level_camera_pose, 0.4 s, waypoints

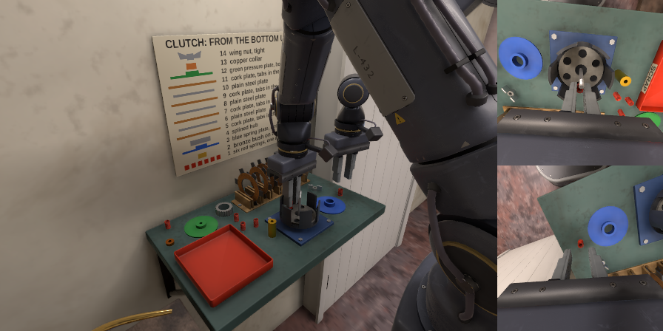R 237 347 641, 0 100 0, -92 0 -40, 28. L 87 354 543, 0 100 0, -78 0 -62, 10. Base. Camera 408, -2 43 90, 100 4 0
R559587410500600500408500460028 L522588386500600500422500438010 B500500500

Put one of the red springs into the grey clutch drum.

L522587386500600500421500438000
